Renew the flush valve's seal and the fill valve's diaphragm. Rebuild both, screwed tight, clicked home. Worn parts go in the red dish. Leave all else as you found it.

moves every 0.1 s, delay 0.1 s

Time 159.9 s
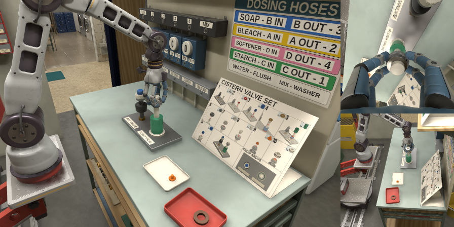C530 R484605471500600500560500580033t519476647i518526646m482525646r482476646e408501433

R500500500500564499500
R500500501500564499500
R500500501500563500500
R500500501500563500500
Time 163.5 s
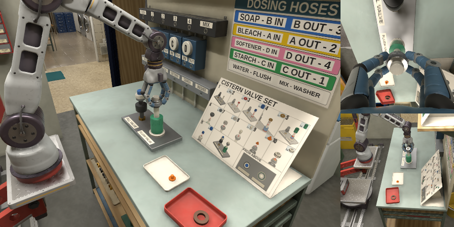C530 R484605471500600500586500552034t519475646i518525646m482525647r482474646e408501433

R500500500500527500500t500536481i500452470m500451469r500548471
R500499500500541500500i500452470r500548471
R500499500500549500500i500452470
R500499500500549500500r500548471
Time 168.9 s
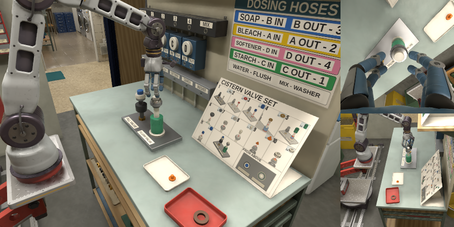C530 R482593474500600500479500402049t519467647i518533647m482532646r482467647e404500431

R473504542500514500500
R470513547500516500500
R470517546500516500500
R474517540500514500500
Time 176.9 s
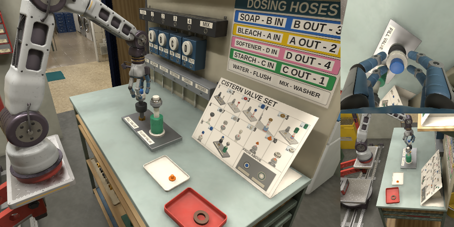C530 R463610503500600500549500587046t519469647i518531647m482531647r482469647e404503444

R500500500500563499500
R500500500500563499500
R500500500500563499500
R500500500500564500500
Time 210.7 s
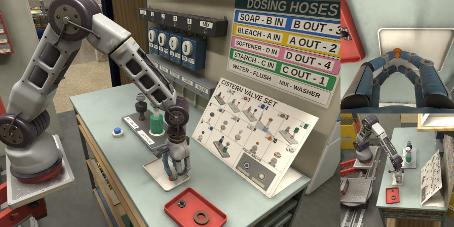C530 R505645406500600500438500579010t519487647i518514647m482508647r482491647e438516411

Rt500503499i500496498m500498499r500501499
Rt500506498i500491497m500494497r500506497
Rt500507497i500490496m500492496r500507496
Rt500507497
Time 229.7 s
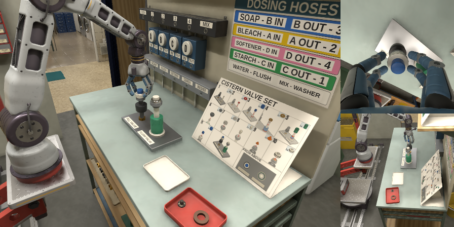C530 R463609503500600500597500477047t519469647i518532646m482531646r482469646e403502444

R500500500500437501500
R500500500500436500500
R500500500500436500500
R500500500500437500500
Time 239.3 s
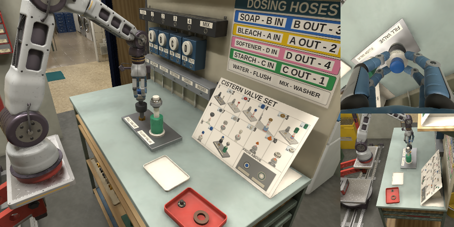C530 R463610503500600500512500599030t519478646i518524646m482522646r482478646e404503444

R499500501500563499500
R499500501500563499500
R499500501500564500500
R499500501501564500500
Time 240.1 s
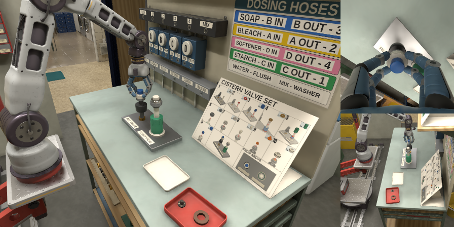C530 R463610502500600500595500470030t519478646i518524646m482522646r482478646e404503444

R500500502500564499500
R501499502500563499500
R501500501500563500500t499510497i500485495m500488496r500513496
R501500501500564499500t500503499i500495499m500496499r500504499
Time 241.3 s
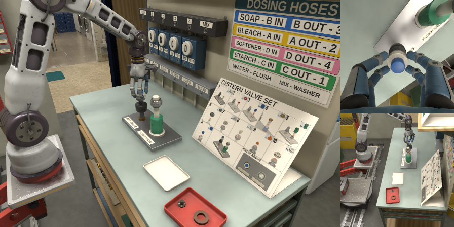C530 R463610503500600500488500401041t519472646i518529646m482527646r482472646e404503444

R500500500500440501500i500501500m500503500
R500500500500440500500i500499500
R500500500500440500500
R500500500500440500500
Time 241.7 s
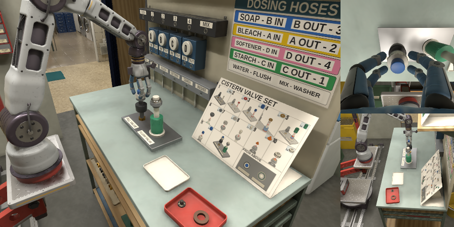C530 R463610503500600500565500424046t518469646i518532646m482532646r482469646e404503444

R500500500500440501500
R500500500500440500500
R500500500500440500500t500501500i500499500m500499500r500501500
R500500500500439500500t500504500i500495500m500496500r500504500
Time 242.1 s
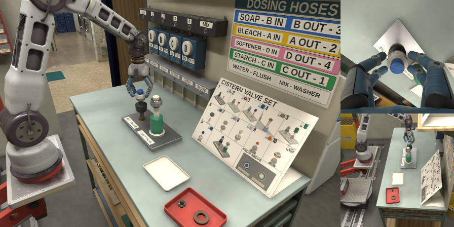C530 R463610503500600500600500497046t518469646i518531646m482532646r482469646e404503444

R500500500500441501500
R500500500500450501500t500504500i500495500m500496500r500504500
R500500500500462500500t500504500i500495500m500496500r500504500
R500500500500479500500t500504500i500496500m500496500r500504500
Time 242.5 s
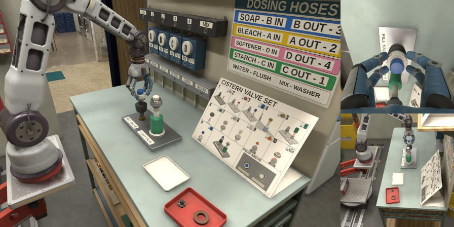C530 R463610503500600500575500566037t518474646i518526646m482528646r482473646e404503444

R500500500500492500500t500504500i500496500m500496500r500504500
Rt500499500i500496500m500500501r500499500
Rt500498500i500495500m500501500
Rt500503499i500496499m500496499r500505499
R500500500500507500500t500514496i500483494m500481494r500520494
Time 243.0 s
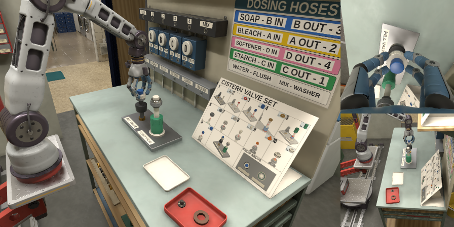C530 R463610503500600500566500575032t519475646i518523647m482526647r482473646e403503444

R500501500500520500500t500523492i500472488m500470488r500532488
R500500500500535500500t500525490i500467484m500466485r500535484
R500500500500547500500t499525488i500465481m500465483r500536482
R500500500500550500500t499524489
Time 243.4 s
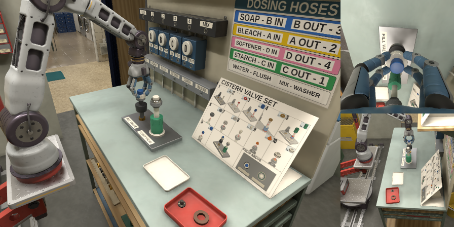C530 R463610503500600500583500556025t519479646i518520646m482522646r482477646e404503444

R500501500500546500500t499527487i500461477m500461479r500539479
R500501500500539500500t499529485i500457474m500457475r500543475
R500501500500533500500t499532482i500454469m500453470r500547470
R500501500500528499500
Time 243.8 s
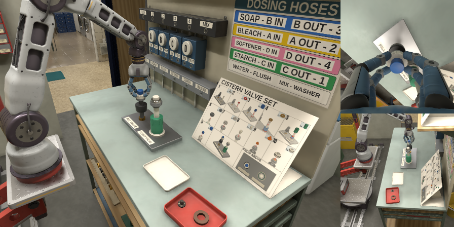C530 R463610503500600500600500496023t519481645i518520646m482522645r482478645e404503444

R499501500500523499500
R499501500500521500500
R500501500500520500500t498529484i500453468
R500501500500520500500
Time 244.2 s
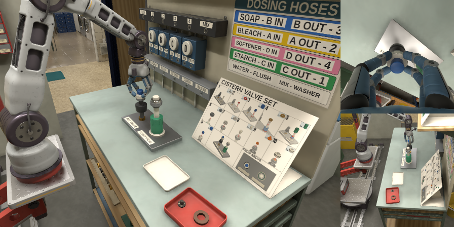C530 R463610503500600500593500462021t520483644i518520646m482522645r482478645e403503444

R499500500500519500500
R499500500500520500500
R499501500500520500500
R499500501500520500500
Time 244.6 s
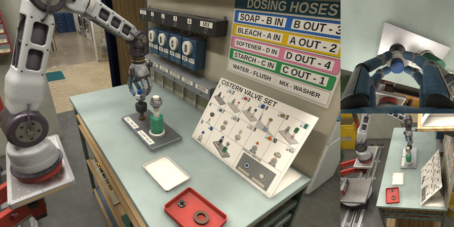C530 R463610503500600500579500438021t520482644i518520646m482522645r482478645e404503444

R499500501500520500500
R499500501500520500500
R499500500500520500500
R499500501500520500500
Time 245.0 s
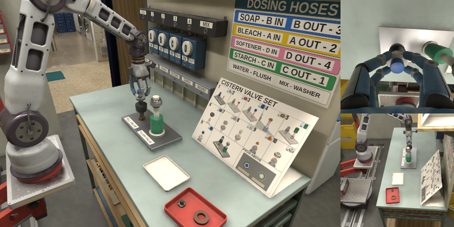C530 R463610503500600500559500419021t520482644i518520646m482522645r482478645e404503444

R499500501500520500500t498529485i501454469m501453470r501546471
R499500501500520500500
R499500501500520500500
R499500501500518500500i501454468m501453469r501546470
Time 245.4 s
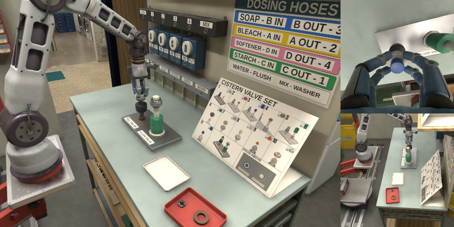C530 R463610503500600500535500406021t520483644i518520646m482522646r482478645e404503444

R500500500500498500500
Rt498527486i501454468m501453470r501546471
Ri501453468m501453470r501546471
Ri501453468m501453470r501546470
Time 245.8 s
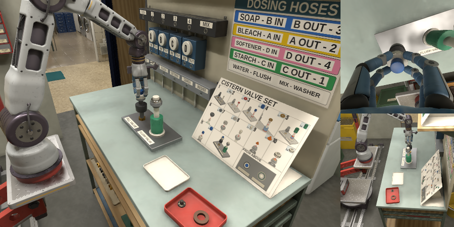C530 R463610503500600501532501405020t520484644i518520646m482522646r482478645e404503444

Ri501454468m501453470r501546470
Rt498522489i501460476m501460478r501539478
Rt499509497i501483494m501483495r501517495
Rt500499500i500501500m500500501r500500501
Rm500501500r500499500
Ri500501500r500499500
Rt500500499i500501500m500500499r500499500
Rt500498500i500502500m500501500r500497500
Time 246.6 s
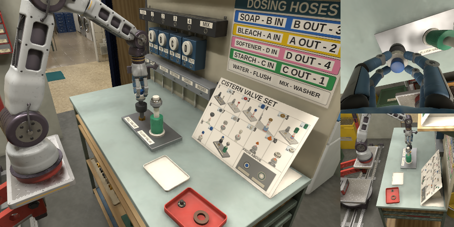C530 R463610503500600500532500405025t521481644i518522646m482525646r482477646e403503444

Rt499493501i500507500m500505500r500493500
Rt499490502i500509500m500506500r500492500
Rt498489502i500509500m500507500r500492500
Rt499494501i500503500m500502500r500498500
Rt499499501r500501501
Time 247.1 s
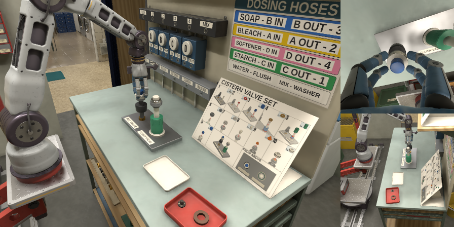C530 R463610503500600500531500405042t520472646i518530646m482530646r482469646e404503444

Ri500498500m500498500
hold
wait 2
R500494500t500496500i500503501m500503501r500497500
R500485500499500500500t500493500i500507501m500507501r500494500
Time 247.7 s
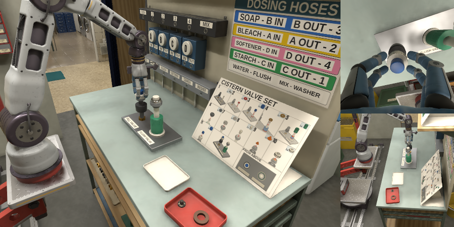C530 R463610503500600500531500405043t519471647i518530646m482530646r482470647e404503444

R498471499t500490500i500510500m500510500r500490500
R495460498t500489500i500511500m500511500r500489500
R486450491t500489500i500512500m500512500r500488500
R477447485t500488500i500512500m500512500r500488500
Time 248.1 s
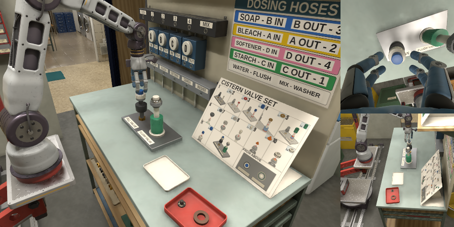C530 R462600502500600500531499405061t519461647i518538647m482538647r482462647e400501441

R471452481t500488500i500512500m500512500r500488500
R472462483t500488500i500512500m500512500r500488500
R479475487i500509500m500509500r500491500
R486484491
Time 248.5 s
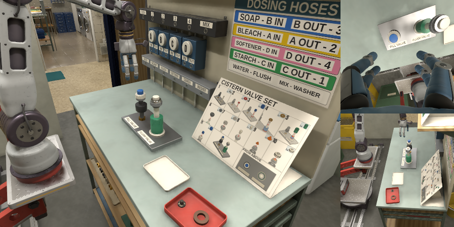C530 R452581496501600500531500405090t519447647i518552647m482552647r482448647e388496430

R494493496
hold
hold
hold
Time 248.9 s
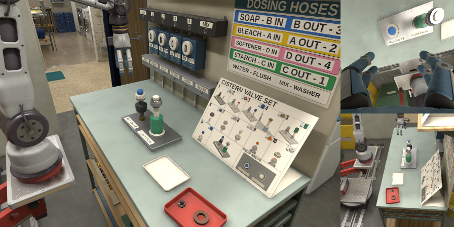C530 R448577493500600499531499405099t519443647i518557647m482557647r482443647e384496426

hold
hold
hold
hold
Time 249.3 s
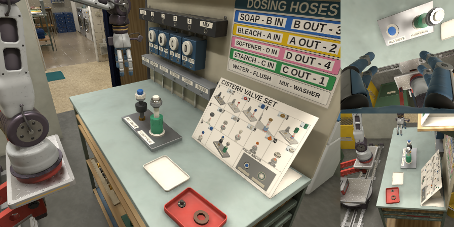C530 R448577493500600499531499405099t519442647i518558647m482557647r482443647e384496426

hold
hold
hold
hold
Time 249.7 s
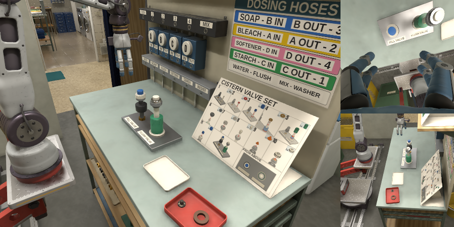C530 R448577493500600499531499405099t519442647i518558647m482557647r482443647e384496426

done
